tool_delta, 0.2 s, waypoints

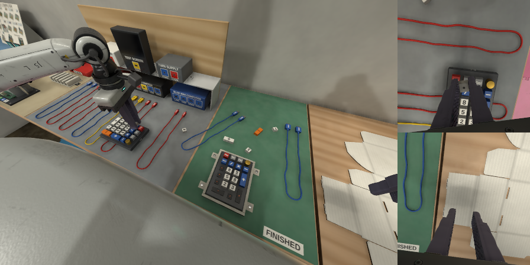R 443 331 80, 1 100 0, 91 0 -40, 30. L -240 374 337, 0 100 1, -16 1 -99, 17. Base. Head 25 52. Camera 458, 0 79 62, 100 0 0

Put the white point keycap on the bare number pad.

R500500500500500500500 L563520499499500541483 B500500500
